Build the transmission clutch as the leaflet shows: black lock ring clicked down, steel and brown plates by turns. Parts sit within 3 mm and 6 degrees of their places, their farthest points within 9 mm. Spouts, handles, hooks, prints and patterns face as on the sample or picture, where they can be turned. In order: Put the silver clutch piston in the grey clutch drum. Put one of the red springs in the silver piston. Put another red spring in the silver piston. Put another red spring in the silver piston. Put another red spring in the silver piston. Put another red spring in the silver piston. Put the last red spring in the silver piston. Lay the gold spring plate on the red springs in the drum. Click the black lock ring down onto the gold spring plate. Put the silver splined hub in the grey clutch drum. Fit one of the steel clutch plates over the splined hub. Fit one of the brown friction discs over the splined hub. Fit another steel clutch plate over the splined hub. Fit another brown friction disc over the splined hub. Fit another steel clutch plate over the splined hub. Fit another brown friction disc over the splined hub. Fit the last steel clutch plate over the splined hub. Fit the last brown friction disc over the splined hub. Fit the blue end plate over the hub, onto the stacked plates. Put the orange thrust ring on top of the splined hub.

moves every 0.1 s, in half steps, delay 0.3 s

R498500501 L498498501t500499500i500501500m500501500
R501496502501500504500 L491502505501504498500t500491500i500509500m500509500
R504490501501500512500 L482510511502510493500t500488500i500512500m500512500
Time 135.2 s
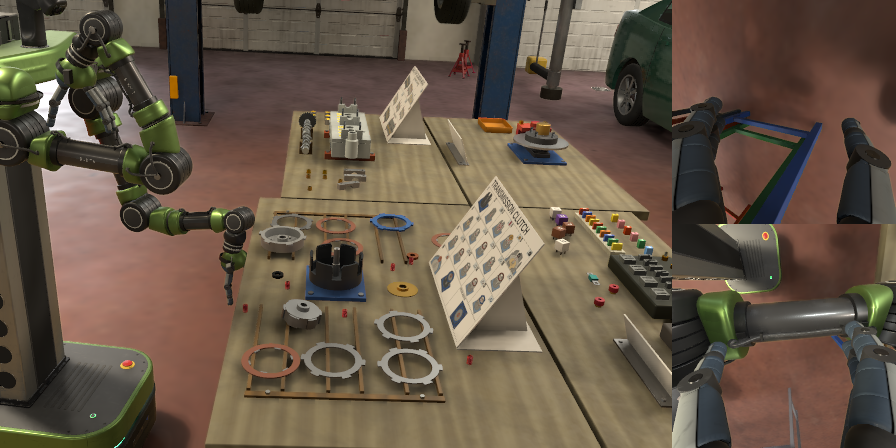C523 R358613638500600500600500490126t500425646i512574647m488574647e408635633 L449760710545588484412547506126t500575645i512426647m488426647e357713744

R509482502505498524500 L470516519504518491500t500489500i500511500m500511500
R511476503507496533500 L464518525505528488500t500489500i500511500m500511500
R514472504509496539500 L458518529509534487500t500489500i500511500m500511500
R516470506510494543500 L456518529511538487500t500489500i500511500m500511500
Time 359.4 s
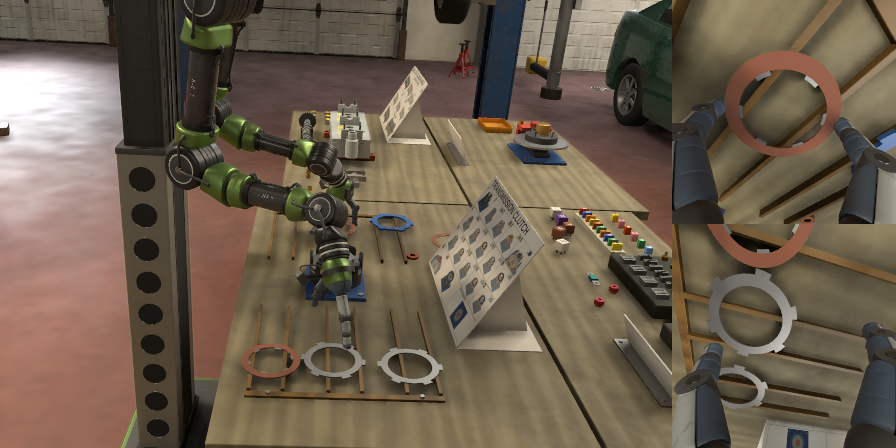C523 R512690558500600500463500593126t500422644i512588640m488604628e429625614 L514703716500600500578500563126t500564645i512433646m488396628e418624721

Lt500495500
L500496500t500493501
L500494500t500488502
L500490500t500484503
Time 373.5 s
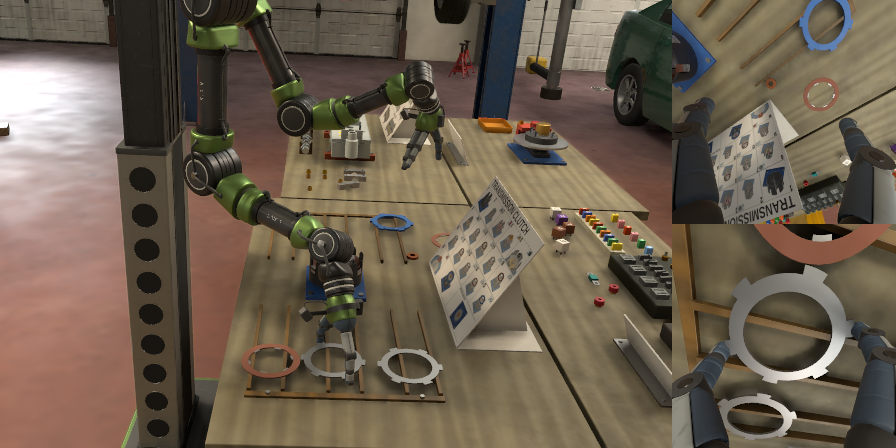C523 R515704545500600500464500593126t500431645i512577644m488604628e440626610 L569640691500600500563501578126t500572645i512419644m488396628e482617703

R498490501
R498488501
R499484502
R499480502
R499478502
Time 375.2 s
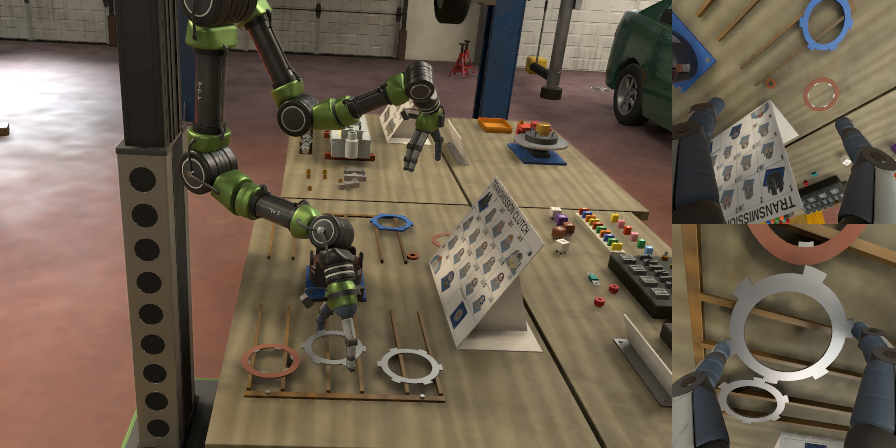C523 R515697549500600500461500592126t500431645i512577644m488604628e437626611 L570640691500600500563501578119t500565646i512433647m488425645e482617703

R498458630502474499500 Lt500489500i500512500m500512500
R496458632502474499500 Lt500489496i500511500m500511500
R498458632502474499500 Lt500489491i500512495m500512496
R498458632502474499500 Lt500487486i500512491m500512493
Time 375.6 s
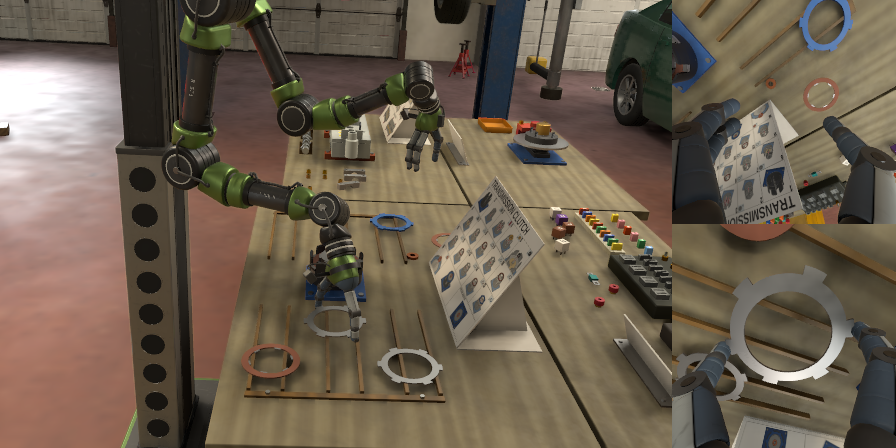C523 R515690571500600499449500586126t500431645i512577644m488604628e424624613 L569640691500600500563501578085t500550646i512448647m488447647e482617703

R499458634502474499500 Lt500488487i500513485m500513487
R497456634502476499500 Lt500489491i500511488m500512487
R497456634502476499500 Lt500489496i500510492m500511491
R497458634502474501500 Lt500491499i500510497m500510496
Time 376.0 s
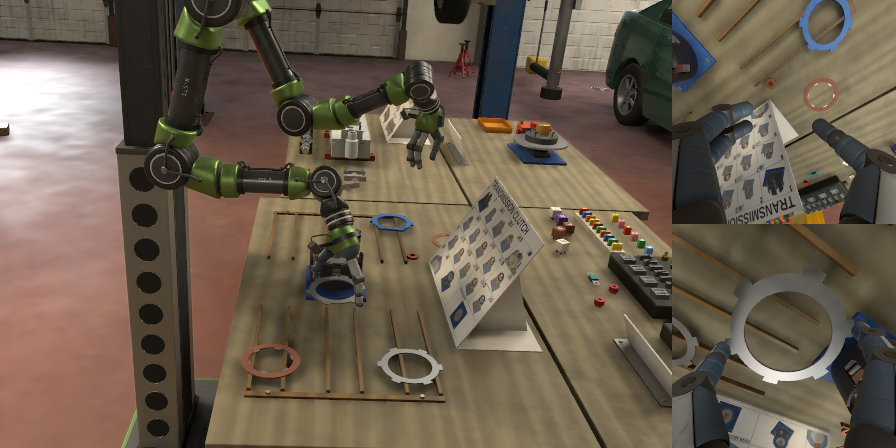C523 R515684590500600499437501578126t500431645i512577644m488604628e418623608 L569640691500600500563501578059t500537636i512462641m488460642e482617703

R499466635502474501500 Lt500495500i500506499m500509499
R499476634502474501500 Lt500497500i500505500m500506499
R499502619502476501500 Lt500498499i500501499m500501499
R497526599502480501500 Lt500494498i500504499m500503499
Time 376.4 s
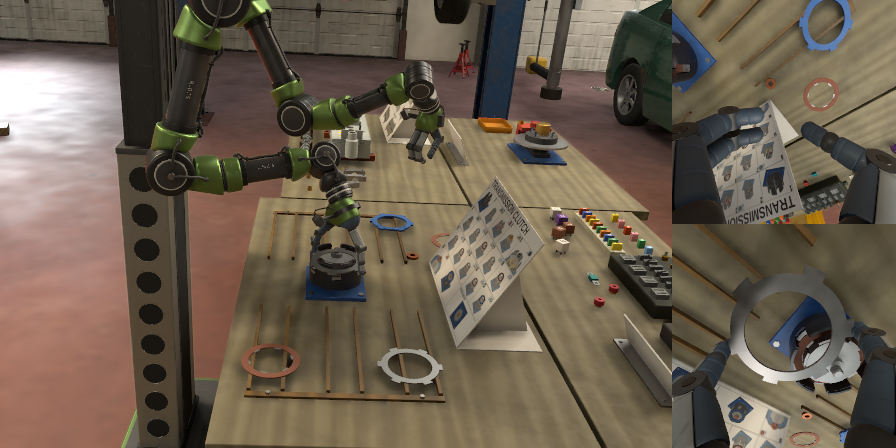C523 R514677613500600499427501568126t500431645i512577644m488604628e419623598 L569640691500600500563501578033t500524630i512474631m488473631e483617703

R498540565502484499500 Lt500498500i500501500m500501500
R499538534502490499500 Lt500497498i500503499m500504499
R497526511500494500500 Lt500502501i500501500m500501500
hold
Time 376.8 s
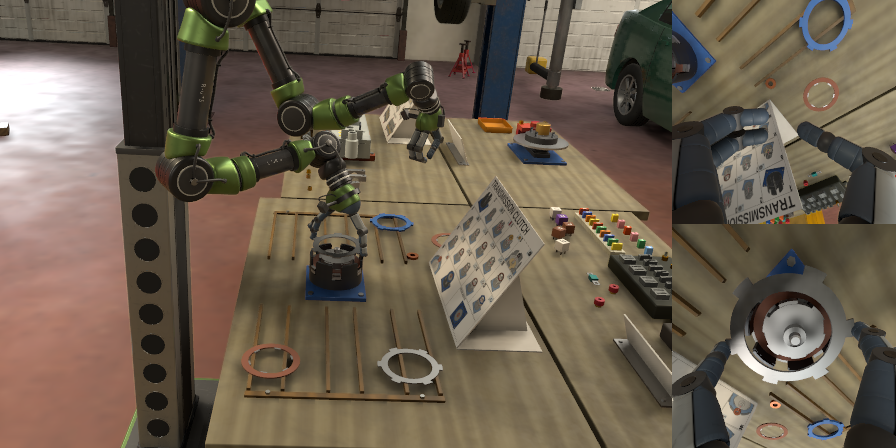C523 R514678632500600500418500557126t500431645i512577644m488604628e427624594 L570640691500600500563501578026t500521629i512478630m488478630e483617703

R499504502 Li500500501
hold
Lt500501500
hold
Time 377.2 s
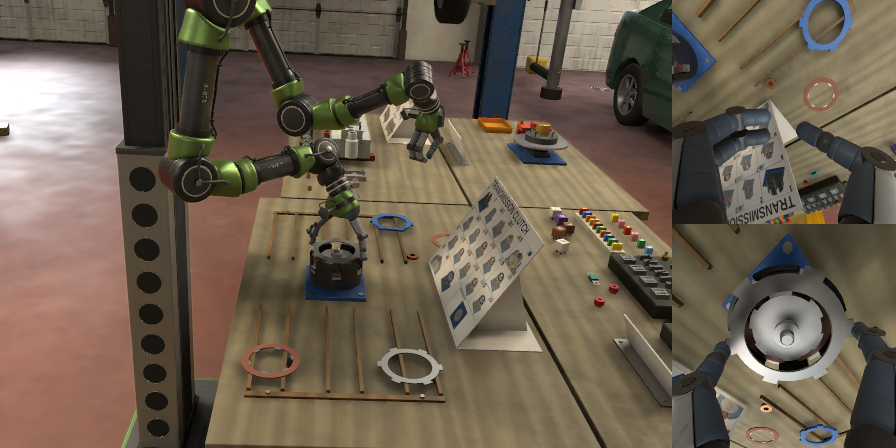C523 R514682635500600500416500554126t500431645i512577644m488604628e429625594 L569640691500600500563501578025t500521629i512479630m488479630e482617703

hold
hold
hold
L498498499
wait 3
R498504499496500501500
R498508499495500504500
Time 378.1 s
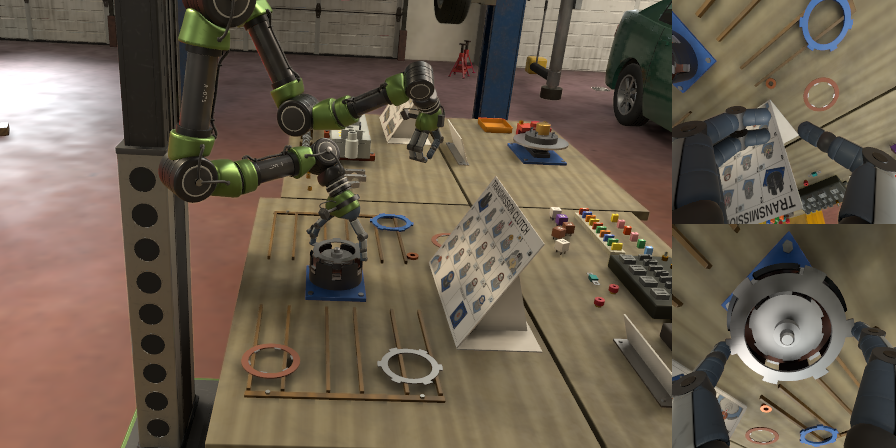C523 R515683635500600500416500554126t500431645i512577644m488604628e429625595 L569640691500600500563501578026t500522629i512479631m488479630e483617703

R498506501495500504500
R498502501
R498500501
hold
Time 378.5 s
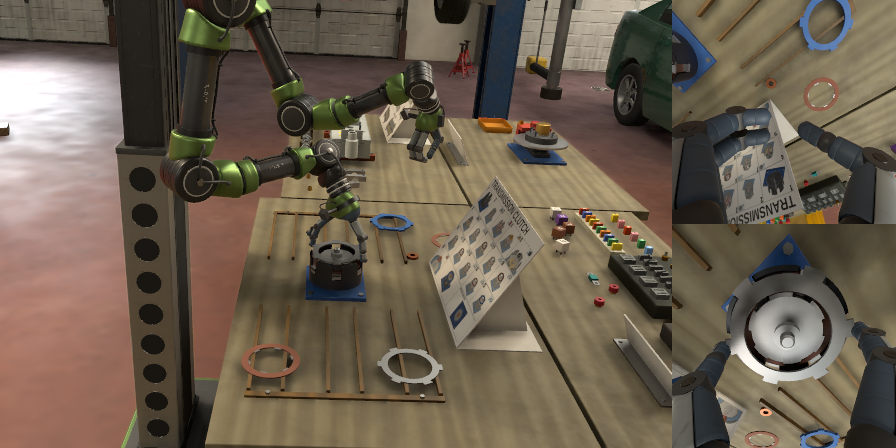C523 R514684634499600497416500554126t500431645i512577644m488604628e430625595 L569640691500600500563501578026t500522629i512479631m488479630e483617703

hold
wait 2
R500502500498500499500
R500506500
R500510500
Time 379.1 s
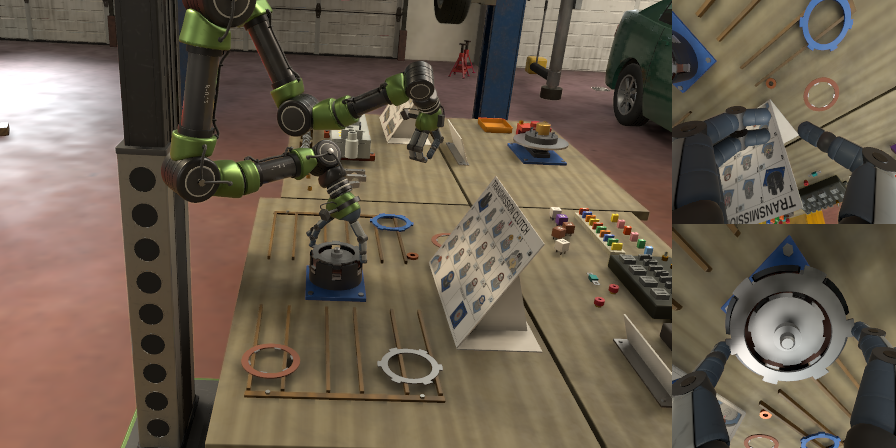C523 R514684634498600497416500554126t500431645i512577644m488604628e431625595 L569640691500600500563501578026t500522629i512479631m488479630e483617703

R498512501
R498512501
R496512501
R498514501
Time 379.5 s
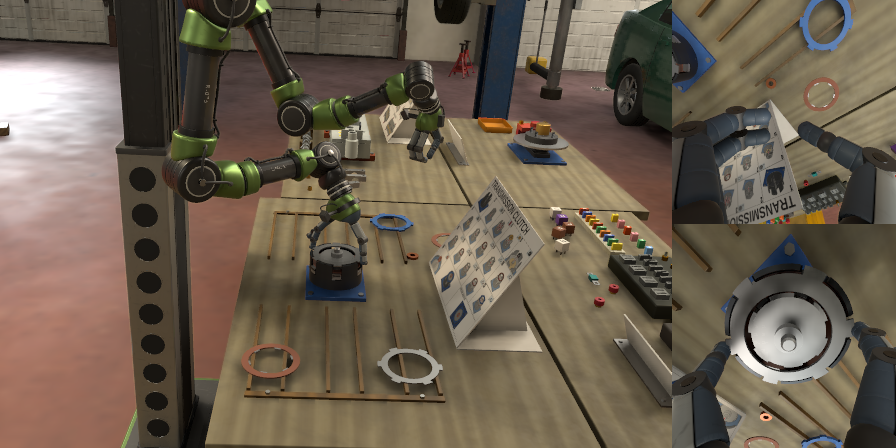C523 R515686634499600496416501554126t500431645i512577644m488604628e431625595 L569640691500600500563501578026t500522629i512479631m488479630e483617703

R498516501
R498512501
hold
R498502501
